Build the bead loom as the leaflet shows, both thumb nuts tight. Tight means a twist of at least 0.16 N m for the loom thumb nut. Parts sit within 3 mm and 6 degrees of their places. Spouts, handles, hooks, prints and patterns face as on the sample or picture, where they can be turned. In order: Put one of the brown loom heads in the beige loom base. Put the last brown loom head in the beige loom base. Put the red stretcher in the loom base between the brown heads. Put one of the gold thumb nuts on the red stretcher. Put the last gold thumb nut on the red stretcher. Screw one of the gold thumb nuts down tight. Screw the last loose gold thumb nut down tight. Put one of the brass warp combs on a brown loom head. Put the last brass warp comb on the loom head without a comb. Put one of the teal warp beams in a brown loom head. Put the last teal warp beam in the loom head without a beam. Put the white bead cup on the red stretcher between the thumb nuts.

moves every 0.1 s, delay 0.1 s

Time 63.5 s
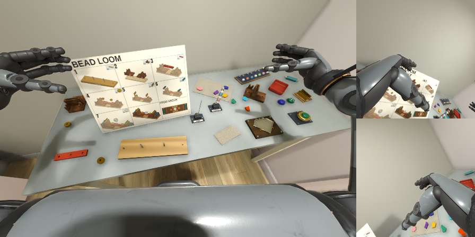C557 R576556341423525559560494580096t517487622i529606624m506607625r482607621e608600223 L432544309588525541541508409096t517513622i529394624m506393625r482393621e400609218

hold
R500498500 L500498500
R500493500e500494500 L500493500e500494500
R500487500e500486500 L500487500e501487499
R500481500e500481499 L500482500e501481499
R500477499e501478501 L500477500e498478501
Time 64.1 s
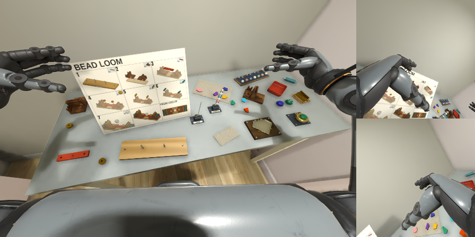C557 R576556341423525559560494580096t517487622i529606624m506607625r482607621e608600223 L432543309588525541541508409096t517513622i529394624m506393625r482393621e400609218

R500473500e502476502 L500473500e495476503
R499475500e502477502 L500475500e496477502
R500480500e500480500 L500480500e500480500
R500481500e499481500 L500481500e501481500
R500480500e500480500 L500480500e500480500
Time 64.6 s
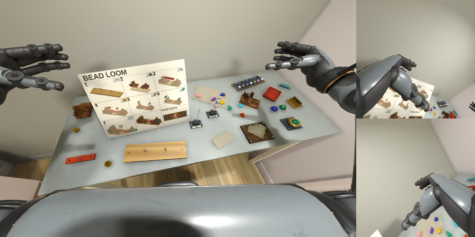C557 R576555341423525559560494580096t517487622i529606624m506607625r482607621e609600224 L432542309588525541541508409096t517513622i529394624m506393625r482393621e398608219

R500479500e500479500 L500479500e500479500
R500480500e500479499 L500480500e501480499
R500481500e499480499 L500480500e501480499
R500479500e499480500 L500479500e500479500
R500479500e500480500 L500480500e501480500
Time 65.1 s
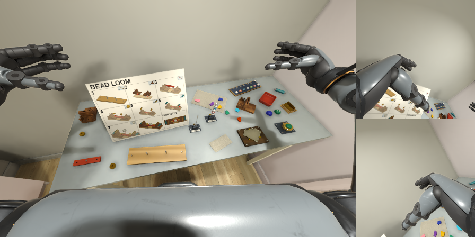C557 R576555341423525559560494580096t517487622i529606624m506607625r482607621e609601224 L432542309588525541541508409096t517513622i529394624m506393625r482393621e398609219

R500480500e500480500 L500480500e501480500
R500480500e500479499 L500479500e500479500
R500482500e499480498 L500481500e503481498
R500487500e497483497 L500487500e507485495
R500494500e497491498 L500494499e505492496
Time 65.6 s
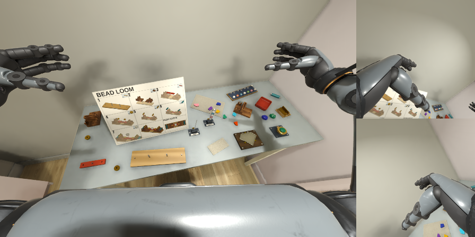C557 R576556341423525559560494580096t517487622i529606624m506607625r482607621e609601223 L432543309588525541541508409096t517513622i529394624m506393625r482393621e399609219

hold
R500499500
hold
hold
hold
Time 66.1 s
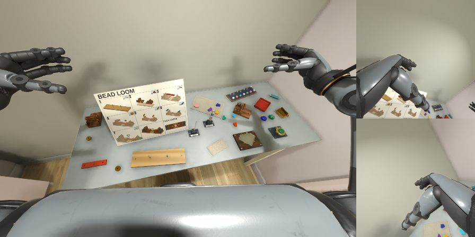C557 R576557341423525559560494580096t517487622i529606624m506607625r482607621e608600223 L432544309588525541541508409096t517513622i529394624m506393625r482393621e400609218

B500500497
B500500491
B500500482
B500500473
R501500499 L501500501 B500500464
B500500457
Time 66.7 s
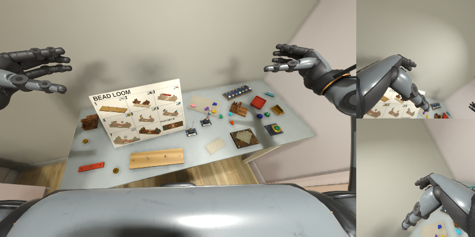C557 R576556341423525559560494580096t517487622i529606624m506607625r482607621e608600223 L432544309588525541541508409096t517513622i529394624m506393625r482393621e400609218

R501500499 B500500451
B500500445
B500500439
R501500500 L501499500 B500500433
B500500428
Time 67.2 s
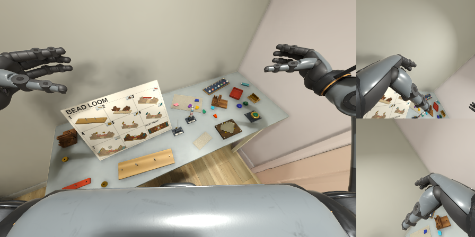C557 R576557341423525559560494580096t517487622i529606624m506607625r482607621e608600220 L432544310588525541541508409096t517513622i529394624m506393625r482393621e400609221

L501500500 B500500424
R501499499 B500500421
B500500419
B500500417
B500500417
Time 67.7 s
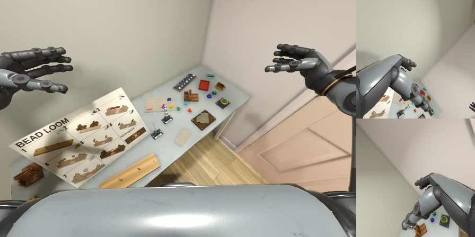C557 R576556341423525559560494580096t517487622i529606624m506607625r482607621e608600222 L432544310588525541541508409096t517513622i529394624m506393625r482393621e400609218

B500500417
B500500417
B500500419
B500500422
B500500426
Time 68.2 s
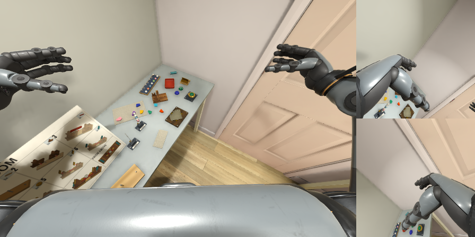C557 R576556341423525559560494580096t517487622i529606624m506607625r482607621e608600222 L432544310588525541541508409096t517513622i529394624m506393625r482393621e400609218

B500500431
R499500500 B500500436
B500500443
B500500449
B500500456
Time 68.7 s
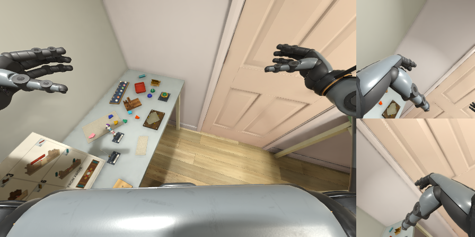C557 R576556341423525559560494580096t517487622i529606624m506607625r482607621e608600220 L432544310588525541541508409096t517513622i529394624m506393625r482393621e400609220

R499500501 B500500463
L499500499 B500500471
B500500480
B500500488
R499499500 B499500495
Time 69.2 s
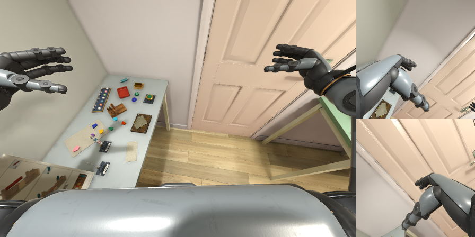C557 R576557341423525559560494580096t517487622i529606624m506607625r482607621e608600222 L432544309588525541541508409096t517513622i529394624m506393625r482393621e400609218

L499500500 B493500499
B482500501
B469500501
B458500501
B449500500
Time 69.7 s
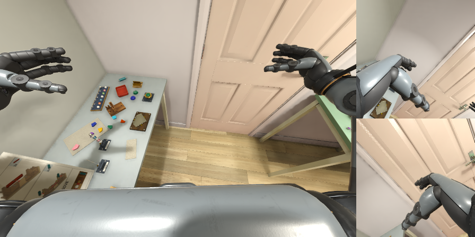C557 R576557341423525559559495580096t517487622i529606623m506607625r482607621e608600219 L432544309588525541541507409096t517513622i529394623m506393625r482393621e400609214

B442500500
B438500500
B435500500
B435500499
B438500499
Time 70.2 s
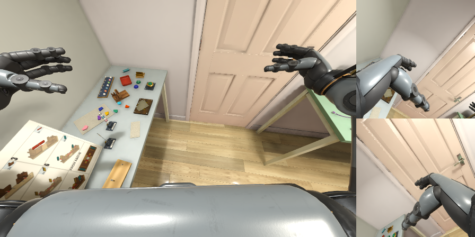C557 R576556341423525559560494580096t517487622i529606623m506607625r482607621e608600219 L432544309588525541541508409096t517513622i529394623m506393625r482393621e400609214

B444500499
B452500500
B461500500
B471500500
B483500500
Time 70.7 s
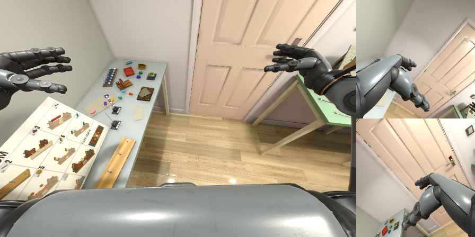C556 R576556341423525559560494580096t517487622i529606623m506607625r482607621e608600222 L432544310588525541541508409096t517513622i529394623m506393625r482393621e400609217

B494500502
B500500509
B501500522
R498501502 L499500501 B501500536
B500500548
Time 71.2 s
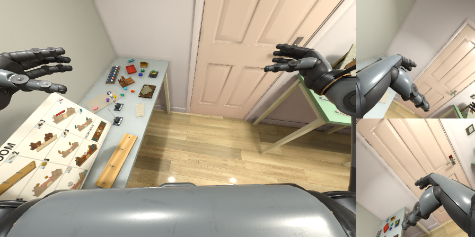C557 R576557341423525559560495580096t517487622i529606623m506607625r482607621e608600224 L432544309588525541541508409096t517513622i529394623m506393625r482393621e400609215

R498498498 B500500557
R499499500 L499500499 B500500565
B500500571
B500500575
R499500500 L499500499 B500500577
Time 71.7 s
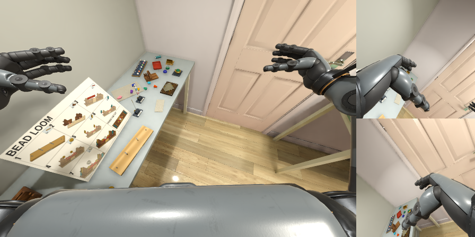C557 R576556341423525559560494580096t517487622i529606623m506607625r482607621e608600226 L432544309588525541541508409096t517513622i529394623m506393625r482393621e400609215

B500500578
B500500575
B500500570
B500500563
B500500555
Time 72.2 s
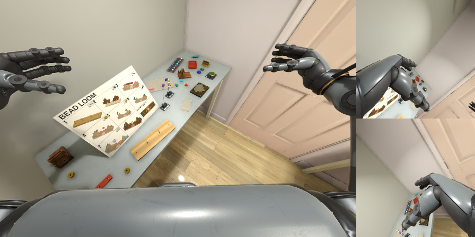C557 R575556342423525559560494580096t517487622i529606623m506607625r482607621e608600226 L432544309588525541541508409096t517513622i529394623m506393625r482393621e401609215

R501500499 L501500500 B500500544
B500500533
B500500520
R502500500 L501499501 B500500508
R502500499 L502499501
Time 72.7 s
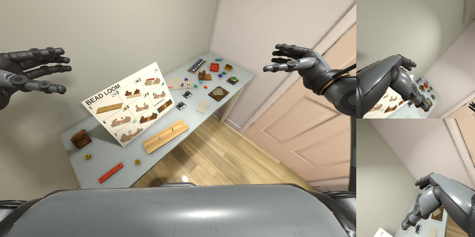C557 R576556341423525559560494580096t517487622i529606623m506607625r482607621e608600223 L432544309588525541541508409096t517513622i529394623m506393625r482393621e400609218

hold
hold
hold
hold
hold
L502497499500501498500
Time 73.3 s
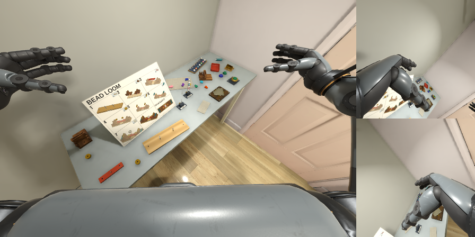C557 R576556341423525559560494580096t517487622i529606623m506607625r482607621e608600223 L432543309588525541541508409096t517513622i529394623m506393625r482393621e400609218

L505493498500503494500e498499500
L507489497499505490500e496497500
L508485495498507486500e495496500
L510481493497509483500e494495501
L510476492496511478500e494495501
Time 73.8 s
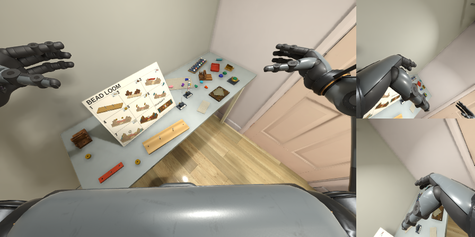C557 R576556341423525559560494580096t517487622i529606623m506607625r482607621e608600223 L435538308593513535535501406096t517513622i529394623m506393625r482393621e398608218

L508472491494513474500e493494501
L505469491491514471500e491493501
L501466492488516467500e490492502
L495465495485518463500e490491502
L488465499482519461500e490490502
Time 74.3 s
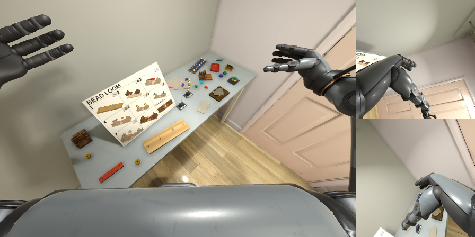C557 R576556341423525559560494580096t517487622i529606623m506607625r482607621e608600223 L438519302592462510500474403096t517513622i529394623m506393625r482393621e392603219

L482466505478520459500e489489502
L475470513474522457500e489488503
L469476523470523455500e489487503
L466485532467523455500e489486503
L464495541463524454500e489486503
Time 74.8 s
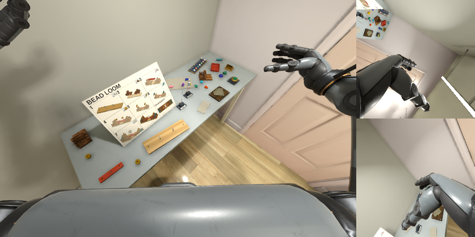C557 R576556341423525559560494580096t517487622i529606623m506607625r482607621e608600223 L427502307549414510442459429096t517513622i529394623m506393625r482393621e387597221

L464507548461524453500e489485503
L466519554460522454500e489485503
L470532557458522454500e490484503
L475544556457521454500e491484502
L478553551456519454500e491484501
